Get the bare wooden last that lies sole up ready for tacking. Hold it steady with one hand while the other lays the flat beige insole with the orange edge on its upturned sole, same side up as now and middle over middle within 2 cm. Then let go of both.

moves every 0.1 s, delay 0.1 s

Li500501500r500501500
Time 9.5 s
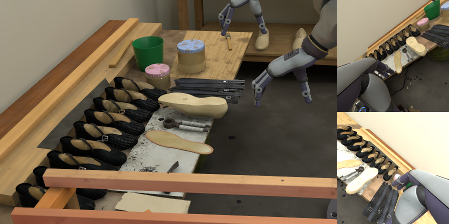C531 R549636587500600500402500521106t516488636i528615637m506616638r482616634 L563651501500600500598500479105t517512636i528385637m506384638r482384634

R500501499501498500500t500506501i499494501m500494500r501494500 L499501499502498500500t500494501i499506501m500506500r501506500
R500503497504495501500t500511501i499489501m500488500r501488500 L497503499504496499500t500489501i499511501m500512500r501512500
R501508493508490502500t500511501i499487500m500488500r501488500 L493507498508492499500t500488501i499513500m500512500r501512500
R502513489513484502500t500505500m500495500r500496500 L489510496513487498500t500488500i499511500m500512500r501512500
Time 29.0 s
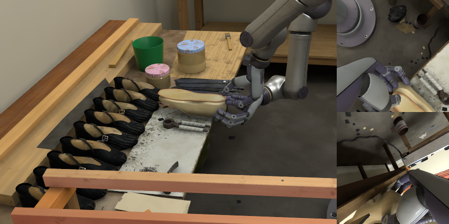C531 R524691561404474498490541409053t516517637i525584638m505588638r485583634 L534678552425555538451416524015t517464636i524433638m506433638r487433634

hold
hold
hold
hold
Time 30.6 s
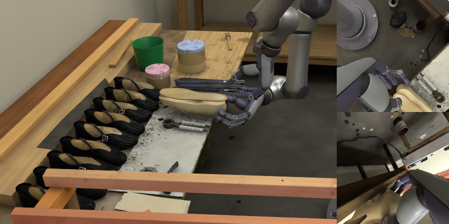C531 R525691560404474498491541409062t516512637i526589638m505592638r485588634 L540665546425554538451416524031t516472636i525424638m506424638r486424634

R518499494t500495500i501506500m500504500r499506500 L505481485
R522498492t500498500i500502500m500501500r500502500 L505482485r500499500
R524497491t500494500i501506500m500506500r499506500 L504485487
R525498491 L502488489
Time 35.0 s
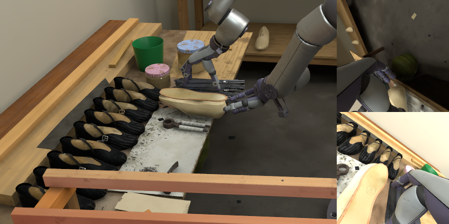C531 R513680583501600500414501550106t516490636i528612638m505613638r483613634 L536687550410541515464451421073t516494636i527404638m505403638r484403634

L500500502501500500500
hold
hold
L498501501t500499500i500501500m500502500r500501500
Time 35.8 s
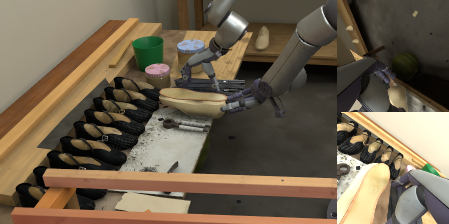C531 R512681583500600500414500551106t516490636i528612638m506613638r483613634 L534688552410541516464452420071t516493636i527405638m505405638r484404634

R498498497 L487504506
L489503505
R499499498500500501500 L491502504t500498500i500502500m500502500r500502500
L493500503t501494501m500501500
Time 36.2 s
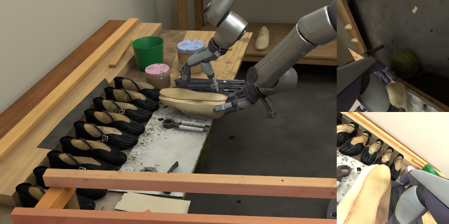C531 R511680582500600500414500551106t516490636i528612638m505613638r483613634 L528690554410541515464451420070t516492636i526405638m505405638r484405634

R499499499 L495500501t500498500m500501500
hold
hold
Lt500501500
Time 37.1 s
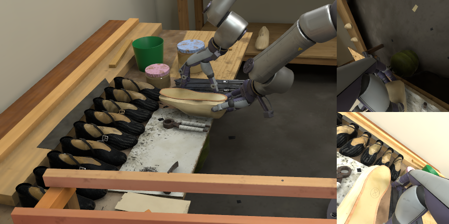C531 R511680581500600500414500551106t516490636i528612638m506613638r483613634 L526690555410541515465451420050t517482637i526415638m505415638r485415634

Lt500494499i500502499m500500499
hold
Lt500493499i500505500m500504499r500503500
hold
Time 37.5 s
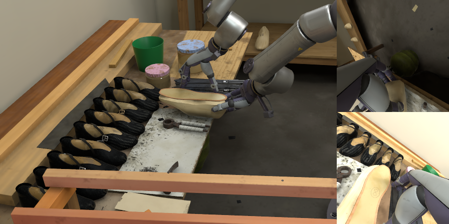C531 R511680581500600500414500551106t516490636i528612638m506613638r483613634 L526690555410541515465451420050t517481636i526415638m505414638r485417634

Li500505500
Li500505500
hold
R500500498
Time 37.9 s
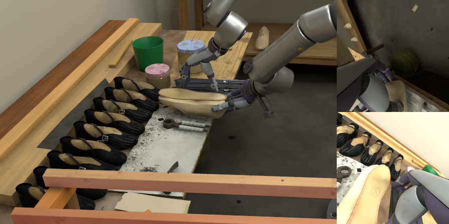C531 R511680581500600500414500551106t516490636i528612638m506613638r483613634 L526690555410541515465451420049t517481636i525416638m505415638r486420634

R500500496500501500500
R499501494
R498500494500501500500
R499500493
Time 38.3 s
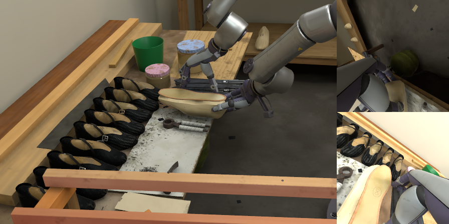C531 R511680579500600500414500552106t516490636i528612638m505613638r483613634 L526690555410541515465451420049t517481636i525416638m506415638r486420634

R499500493500502499500
R499500493
R499500494
R499501496
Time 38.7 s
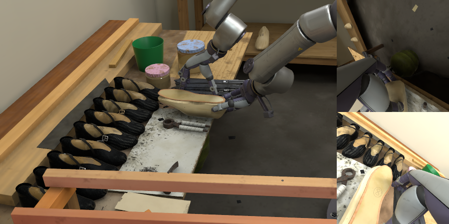C531 R510680577501600500415500553106t516490636i528612638m505613638r483613634 L526690555410541515465451420049t517481636i525416638m505415638r486420634

R500500498500501500500
R500500499
hold
hold
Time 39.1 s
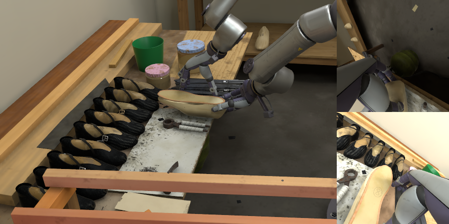C531 R510680576501600500416500554106t516490636i528612638m505613638r483613634 L526690555410541515465451420049t517481636i525416638m506415638r486420634

hold
R501500502 Lt500497500i500502500m500501500
R502499504 Lt500501500i500499500m500499500
R503498508 Lr500499500
R504497510 Lt500502500i500498500m500498500r500498500
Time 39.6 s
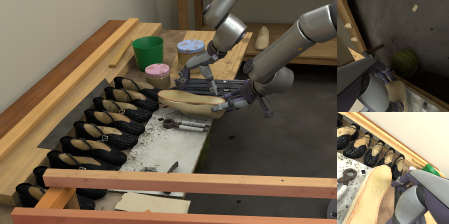C531 R511680577500600500416500554106t516490636i528612638m506613638r483613634 L526690555410541515465451420051t517482637i526415638m505414638r486420634

R505493513 Lt500502500i500498500m500497500r500497500
R505487514 Lt500503500i500496500m500496500r500496500
R507482514 L502500500t500509500i501491500m500491500r499487500
R508479512 L504500499t500509500i501491500r499486500
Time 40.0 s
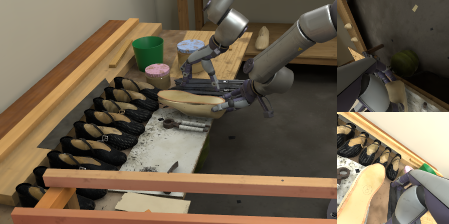C531 R513676583500600500416500554106t516490636i528612638m505613638r483613634 L526689555410541515465451420057t517485637i526412638m505410638r485416634

R508477511500500500500 L507501498
R508476509 L509500497
R509475507 L512499494
R510476505 L515498493t500501500
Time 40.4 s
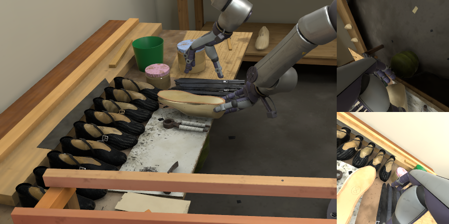C531 R517666587500600500416500554106t516490636i528612638m505613638r483613634 L530690554410541515464451420072t516492637i527404638m505404638r484403634

R510475505 L519497491
R510476505 L523496490
R509479504 L524494490499500501500
R508483502 L523493491
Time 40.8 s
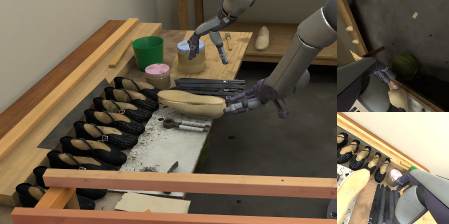C531 R521656589500600500416500554106t516490636i528612638m506613638r483613634 L538688550410542515464452420073t516493637i527404638m506404638r484403634

R506488501 L521492491
R504493500 L519492492
L513494495
L508496497
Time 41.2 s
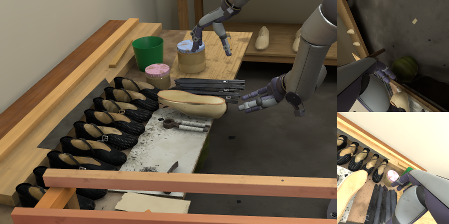C531 R523650589500600500416500554106t516490636i528612638m506613638r483613634 L547684546410541515464451420073t516493637i527404638m505404638r484403634

L503498499
R500500501
hold
R500500500 L501500500
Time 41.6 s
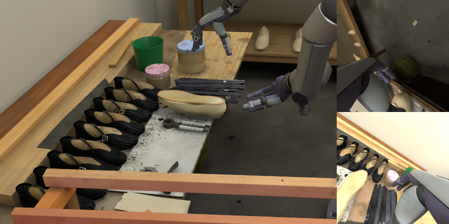C531 R523650590500600500416500554106t516490636i528612638m505613638r483613634 L549683546410541515464451420073t516493637i527404638m506404638r484403634

hold
hold
hold
hold
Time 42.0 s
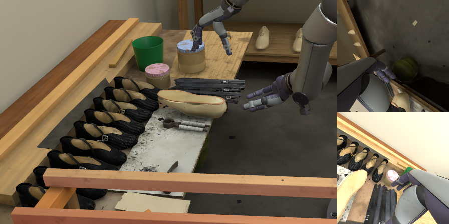C531 R523650589500600500416500554106t516490636i528612638m506613638r483613634 L550683546410541515464451420073t516493637i527404638m505404638r484403634

hold
hold
hold
hold
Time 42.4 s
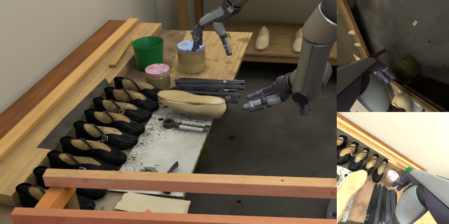C531 R523650589500600500416500554106t516490636i528612638m505613638r483613634 L550683546410541515464451420073t516493637i527404638m506404638r484403634

hold
hold
hold
hold
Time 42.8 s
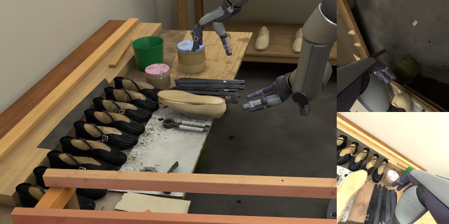C531 R523650589500600500416500554106t516490636i528612638m505613638r483613634 L550683546410541515464451420073t516493637i527404638m506404638r484403634

done
